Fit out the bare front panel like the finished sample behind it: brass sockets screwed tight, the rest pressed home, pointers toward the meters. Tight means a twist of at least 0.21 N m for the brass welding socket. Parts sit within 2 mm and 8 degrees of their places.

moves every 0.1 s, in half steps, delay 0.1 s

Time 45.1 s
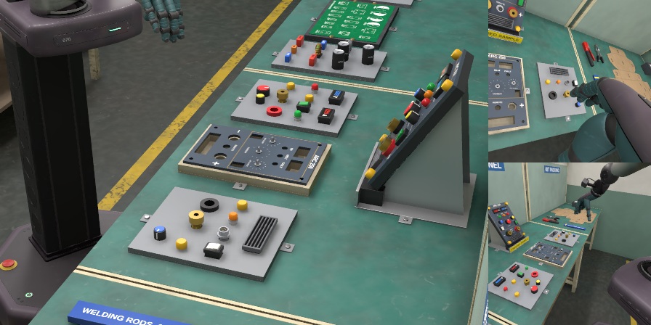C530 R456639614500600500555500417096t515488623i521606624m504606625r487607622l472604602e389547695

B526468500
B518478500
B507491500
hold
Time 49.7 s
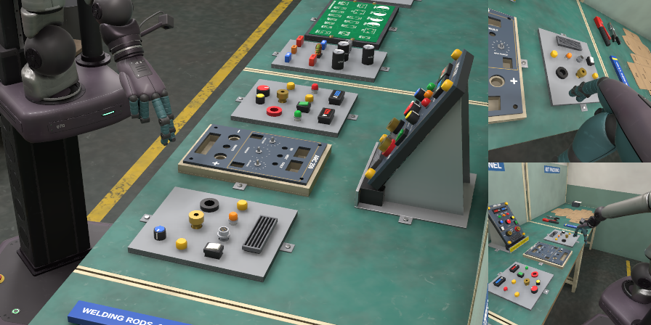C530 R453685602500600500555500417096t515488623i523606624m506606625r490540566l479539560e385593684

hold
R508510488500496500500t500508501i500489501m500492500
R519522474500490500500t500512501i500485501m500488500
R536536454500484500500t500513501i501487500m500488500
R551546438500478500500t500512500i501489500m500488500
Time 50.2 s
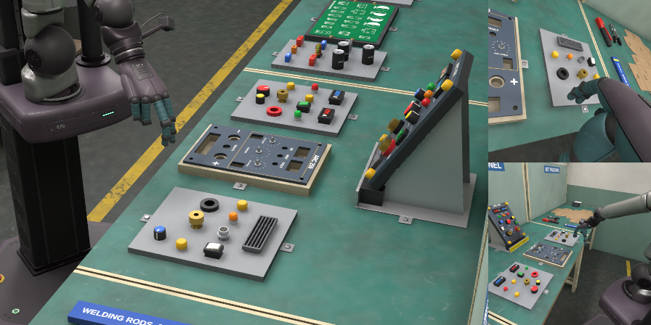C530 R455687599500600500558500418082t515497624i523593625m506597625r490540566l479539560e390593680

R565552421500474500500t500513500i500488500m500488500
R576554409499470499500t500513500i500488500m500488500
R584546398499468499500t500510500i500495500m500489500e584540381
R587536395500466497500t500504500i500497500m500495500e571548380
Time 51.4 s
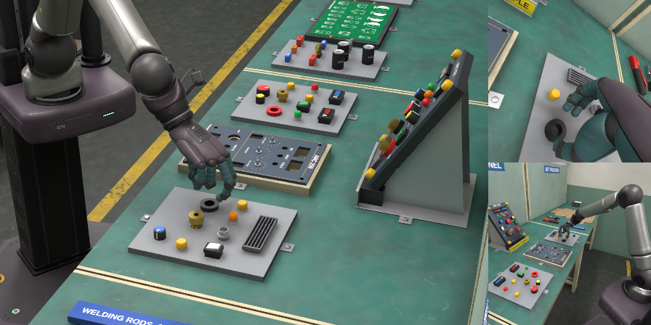C530 R481701568500600500582500443044t515517624i524576625m506576625r490540566l478539560e414607646

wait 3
R497498503
hold
hold
R496498502
hold
hold
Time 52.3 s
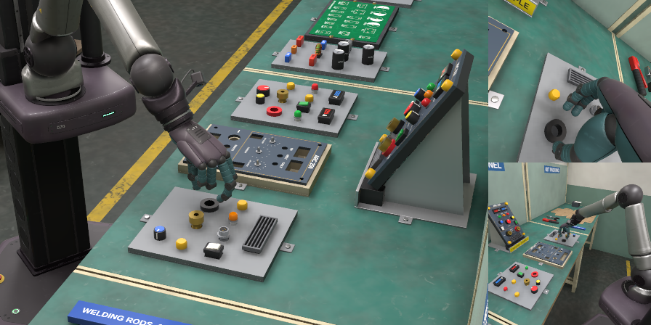C530 R481701568500600500583500444045t515517624i524577625m506577625r490540566l478539560e414606646

R499498501
hold
R499506501
R497522500
R496534502
R496538502
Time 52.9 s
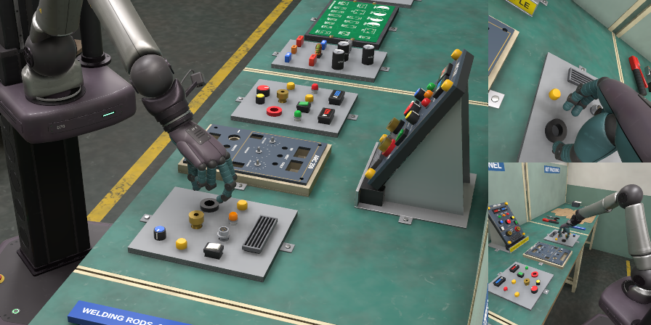C530 R481703568500600500583500444045t515517624i524577625m506577625r490540566l478539560e414607645

R499532501
R499526501
R499518501
hold
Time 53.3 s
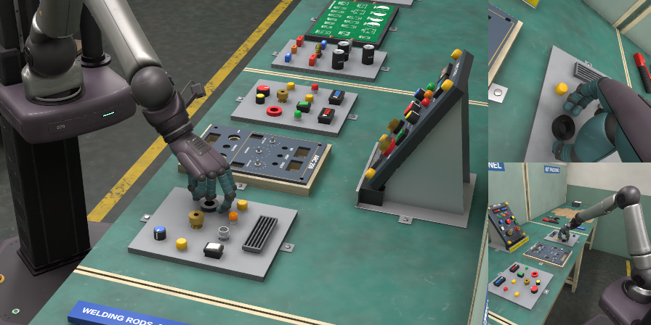C530 R481708568500600500583500444045t515516624i524576625m506577625r490540566l478539560e415608643

hold
hold
R499504501t500505500i500496500m500496500
R497502500
Ri500496500m500496500
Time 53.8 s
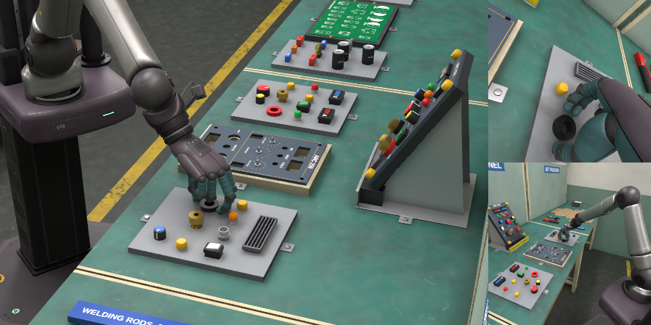C530 R481708568500600500583500444041t515518624i524575625m506574625r490540566l478539560e415608643

R497502503t500505500i500496500m500496500
Ri500496500m500496500
Rt500504500i500496500m500496500
Rt500499500i500496500m500496500
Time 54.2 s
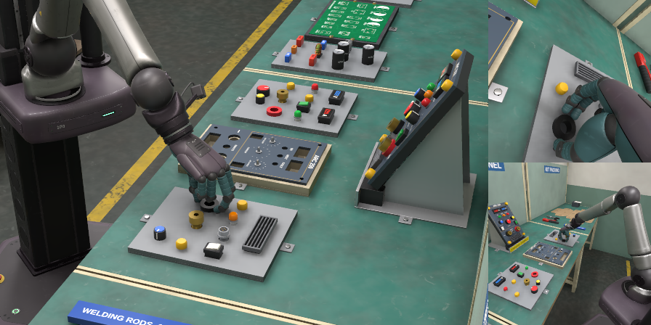C530 R481708568500600500583500444035t515520624i524571625m506570625r490540566l478539560e415608643

Ri500496500m500496500
Ri500496500m501500500
Ri500495500m500501500
R496500502i500495500
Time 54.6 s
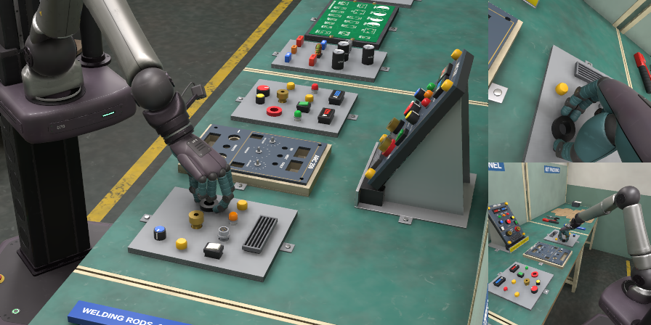C530 R481708568500600500583500444033t515519624i524567625m506568625r490540566l478539560e415608643

Ri500495500
R496494502t500504500i499498500m500498500
R497488503t500507499i499498499m500497499r500500498l501500497
R497470506r500500497
R499450513500498500500i500496499m500497500
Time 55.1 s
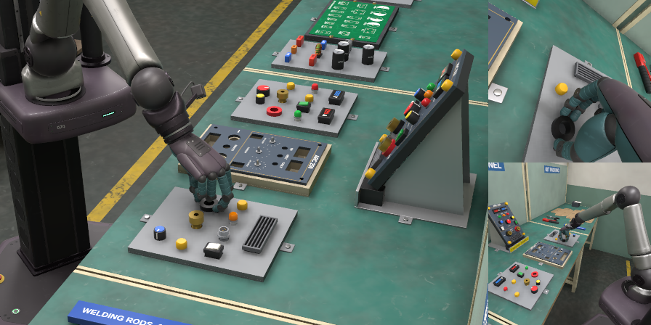C530 R481707568500600500583500444030t515521624i524566626m506567625r490540565l479539558e414608644

R505442541500496500500r500500497l500501498
R510446573500494500500r500501498
R518464606500492500500m500498499
R521478625500492500500
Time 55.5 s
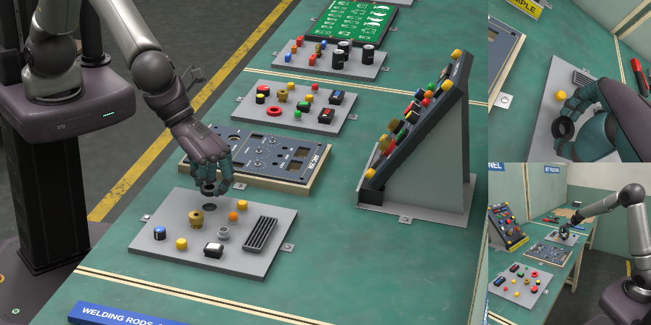C530 R482699575500600500584500445030t515521624i524565626m506566626r490540561l479540556e412603652

R524492637500492500500
R524496639501492499500
R524498642501492499500r500501499l500500499
R523498641500492500500t501506499i499496499m500498499
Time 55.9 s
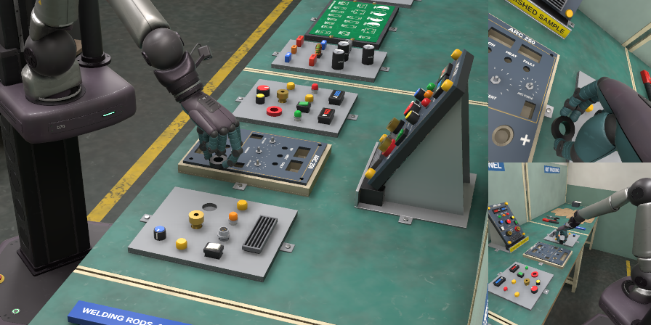C530 R486697594500600500586500449030t515521624i524565626m506566625r490541561l479540556e409599661

R524500642500492500500t501507499r500501498l500500499
R523500638500492500500
R520506624500492500500l501500499
R515512603
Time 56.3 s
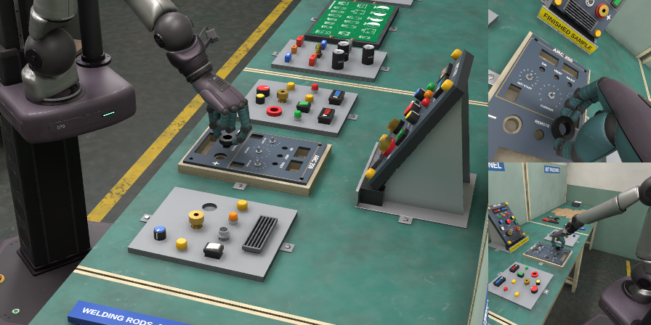C530 R490697619500600499588499453029t515521624i524565626m506566625r490542559l478540554e405596674

R510520568503496500500
R504526537
R500520514
R499512504500498500500
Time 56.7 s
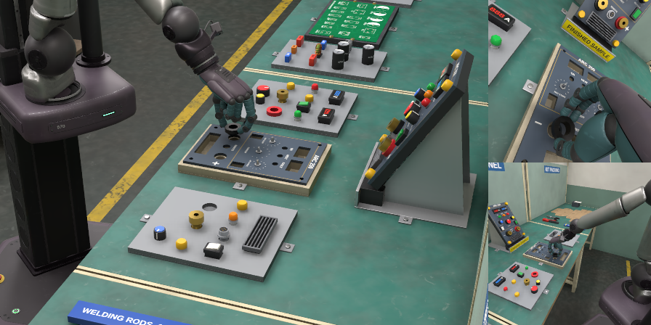C530 R492701630500600500589500455029t515521624i524565626m506566625r490542559l479540554e406596675

hold
hold
hold
R500500500503500508500
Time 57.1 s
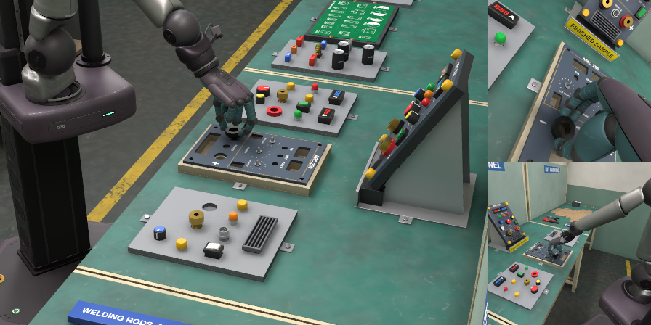C530 R492702630500600500590500455029t515521624i524565626m506566625r490542559l479540554e406596675

R501500499506500517500
R503502497510500524500
R503502494511500527500
R503504494513500527500
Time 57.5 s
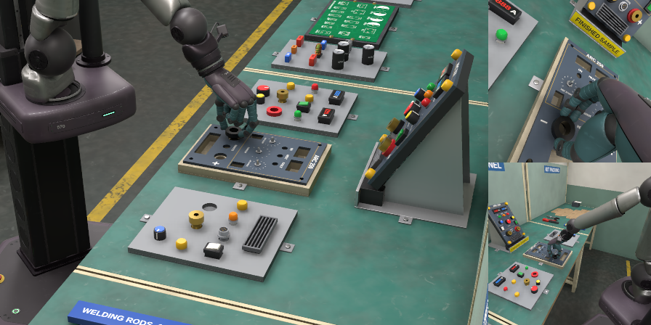C530 R493702630489599505589512456029t515521624i524565626m506566625r490542559l479540554e410597675

R504504496512500525500
R506502497
R506502497
R506500497
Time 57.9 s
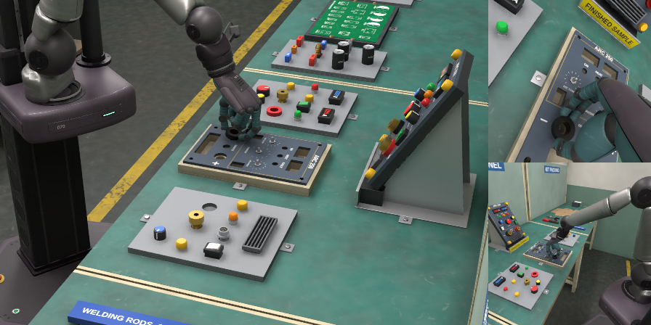C530 R493703629479597509587523457029t515521624i524565626m506566625r490542559l479540554e415599673

hold
R501500499497500494500
R496500502494500486500
R492502503488500478500
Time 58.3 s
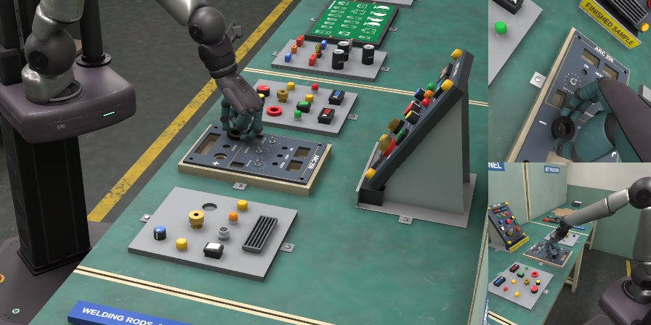C530 R494703629479597509587522457030t515521624i524565626m506566625r490542559l479540554e416599673

R489504506487500473500
R489504506487500473500
R490506504490500479500
R492504503494500486500
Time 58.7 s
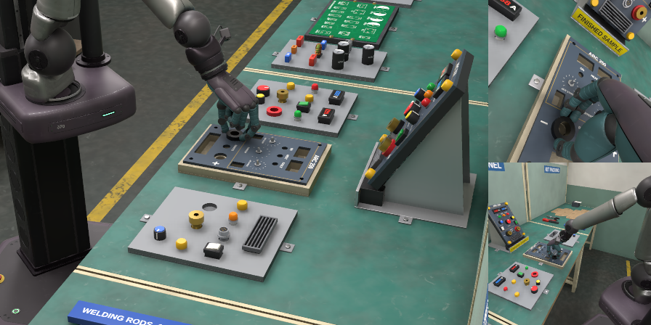C530 R493704629493600503589508456029t515521624i524565626m506566625r490542559l479540554e411597674

hold
hold
hold
hold
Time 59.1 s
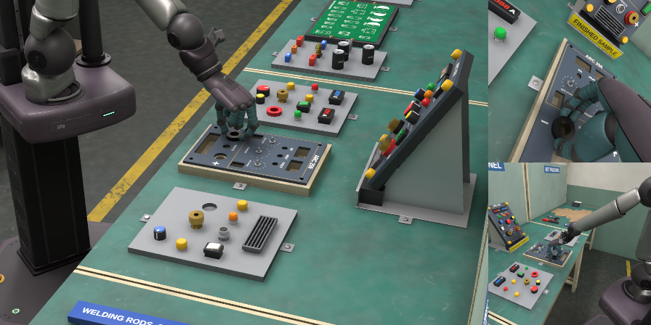C530 R493704630498600500590502455030t515521624i524565626m506566625r490542559l479540554e409597674

Rt501505500i500498500
Rt500502500i500499500m500499500
R497500500t500499500i500501500m500501500
Rt500497500i500504500m500503500
Rt500495500i500506500m500506500
Rt500495500i500512500m500508500r500500502l500500502
Rt500499500i500513500r500500503l500499504
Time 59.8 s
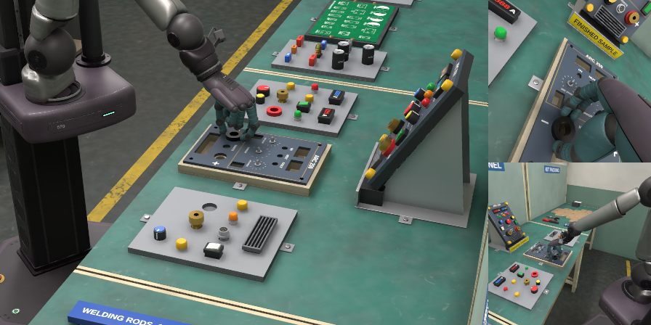C530 R493704630497600501590503456037t515517624i524568625m506570625r490542559l479540554e409597674

Rt500502500i500511500r499501503
Ri500508500r500500502l500499503
Rt500502500r500500502
Ri500502500l500500502
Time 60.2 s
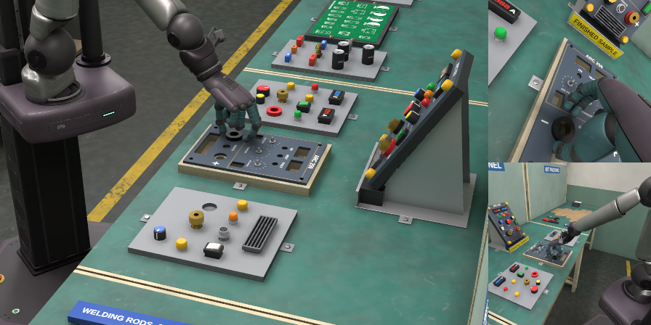C530 R493704630497600501590503456044t515518624i524580625m506575625r490542563l478539558e409597674

R497498500r500500502
R497496500i500499500r500499501
R497488500r500499501
R499478504500498500500t500503500i500497500m500498500r500499501
R509470520499490499500i500496500r500499501
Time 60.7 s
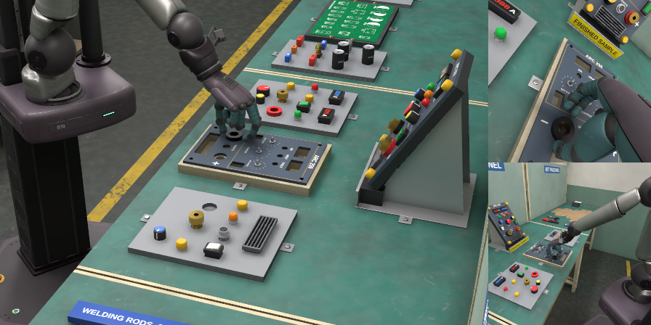C530 R493703630497600501590503456044t515518624i524579625m506575625r490541565l478539560e408597674

R519466541499480499500i500495500
R534474569499468499500i500496500
R547484592500458497500t500504499i500499500m500499500l501500499
R555492608501452499500t500501500i500498500l501500500
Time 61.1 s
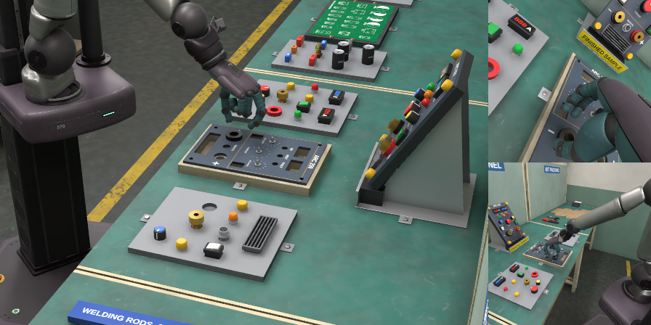C530 R497699636498600500594502466037t515521624i524574625m506573625r490540566l478539560e406596675

R559496615501450499500t500504499m500499500r500500499l500500499e521504495
R561496619500450497500t500498500i500499500r500500501l500500501
R562498620500448497500r500500501
R562498620500448497500m500501500
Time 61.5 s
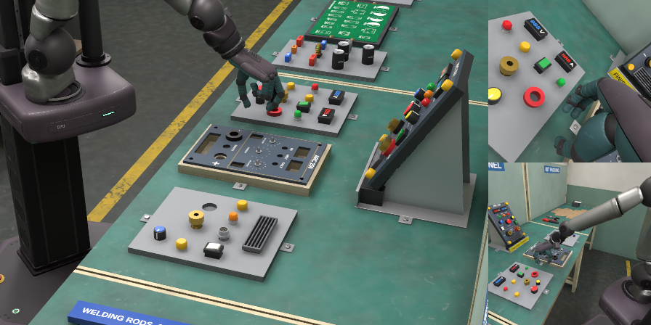C530 R508698657499600499600501497035t515522624i524572625m506572625r490540566l479539560e410597674

R561498619503450497500
R553498606503454497500
R546498591503462497500r500500499
R533500567501472499500
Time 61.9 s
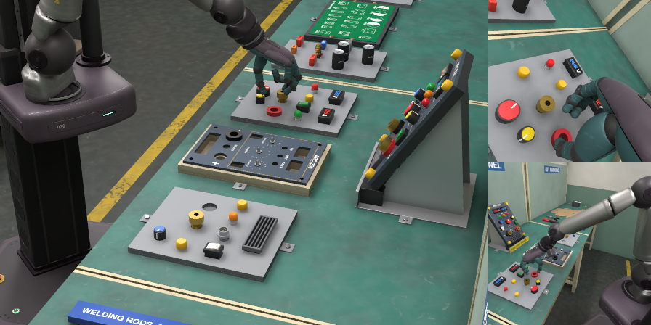C530 R516698673500600499598501520037t515521624i524572625m506573625r490540567l479539560e415599673

R524502548501480499500
R512502528
R505500513501494499500
hold
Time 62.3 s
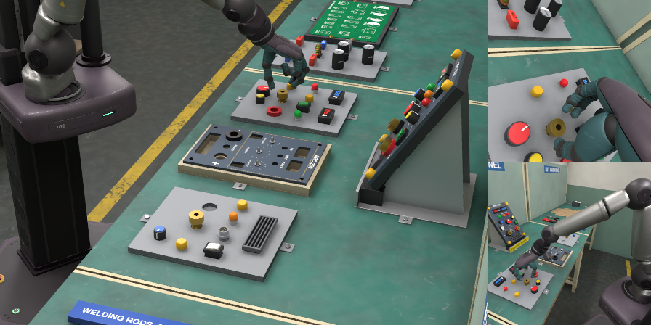C530 R520699680500600500595500531037t515521624i524572625m506573625r490540566l479539560e420601671

hold
hold
R499512501
R500526500i500501500m500501500
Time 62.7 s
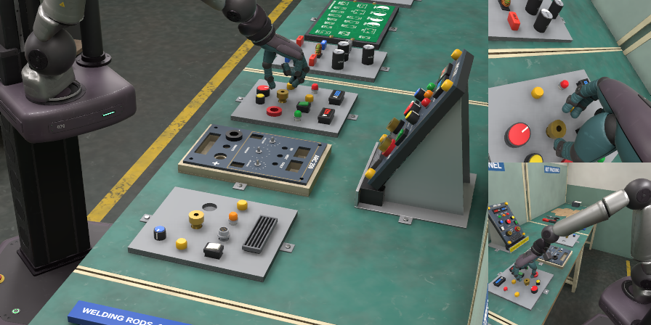C530 R520699680500600500595500531037t515521624i524572625m506573625r490540566l479539560e420601671

R500534500t500504500i500498500m500498500l500500499
R500532500i500496500m500496500
R499522501t500504500
R497514500t500503500i500496500m500496500
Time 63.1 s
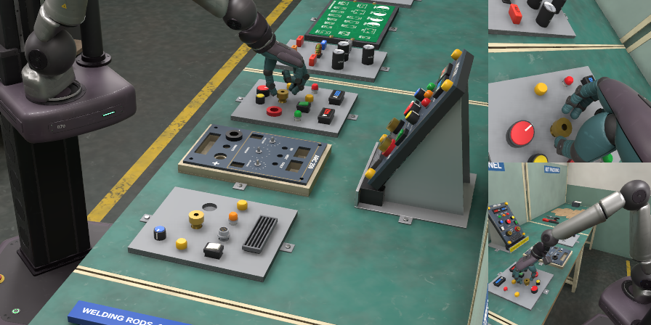C530 R521704680500600500595500531031t515524624i524570625m506571625r490540566l479539559e422602669

Rt500503500i500496500m500496500
Rt500503500i500496500m500496500
R499500501t500503500i500496500m500496500
R499500501t500499500i500496500m500496500
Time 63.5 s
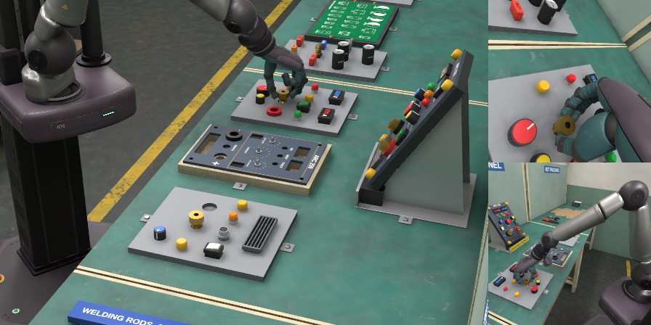C530 R521705680500600500595500531023t515527624i524565625m506565625r490540566l479539559e423602669

Ri500501500m500496500
R497498500t500501500i500499500m500501500
R497494500t501508498i500497499m500499499
R497486500t501514497i499494498m500497498r500500497l501500497
R496468499500496500500t501511498i499495499
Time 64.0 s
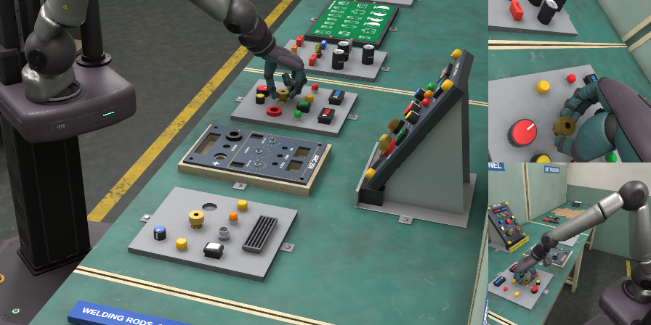C530 R521705680500600500595500531023t515526624i524565625m506564625r490540566l479539559e423602669

R493452493500492500500t501511498i499494499m500495499r500500497
R481442471500478500500m500495498r500500497l501500497
R466442443500464500500t501512497i499492498m500493498
R451456415500452500500t501514496i499491497r500500497e468498450
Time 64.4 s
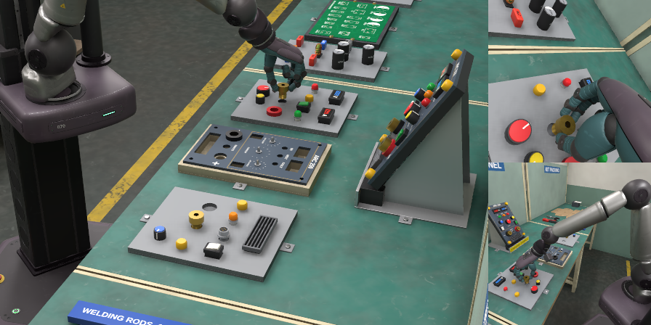C530 R519699678500600500593500538020t515528624i524564626m506564625r490540561l479539555e418601667

R441472399500444500500t501516495m500492497r500500497l500500498
R435486391500440500500i498491497
R434494387500438500500r500501498l500501498
R432496386500438500500
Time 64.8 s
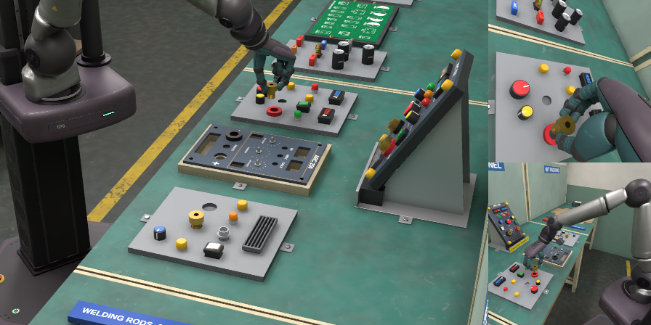C530 R512694665500600500580500560020t515529624i524564625m506563625r491540559l479539553e415601660

R431498384500440500500
R431498384500440500500r499501499l500501499
R432498386500440500500
R440498395501446501500
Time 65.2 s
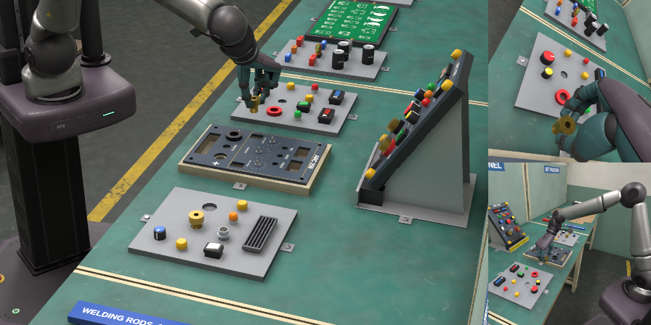C530 R500694644501600499552500585020t515528624i524564625m506563625r490541557l479541552e414606647

R448500412501454501500r500501499l500501499
R465508441501470501500
R478514468500482500500
R488514486
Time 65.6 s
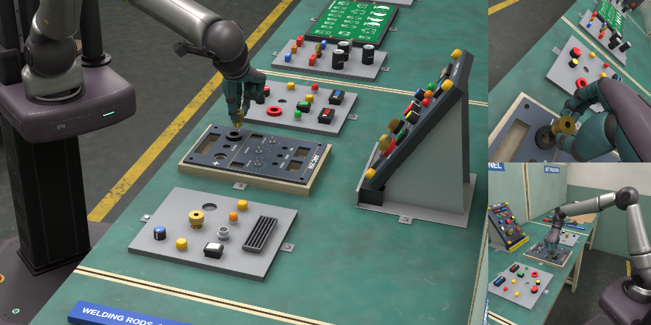C530 R493695631501600500531499595020t515528624i524564625m506563625r490542556l478542551e415610639

hold
hold
hold
R499498501
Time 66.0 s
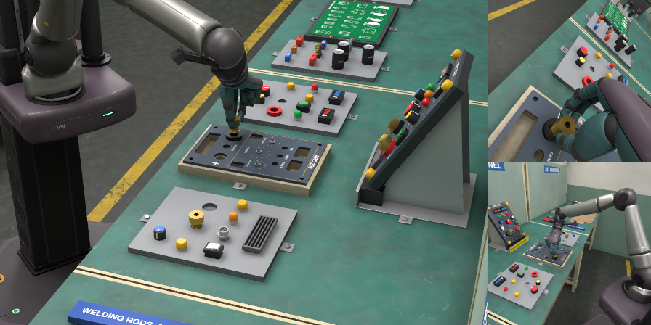C530 R492696630500600500529500596020t515528624i524564625m506563625r490542556l478542551e415611639

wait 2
R496500499501500499500
R496502496506500497500
R496504496
R497504497
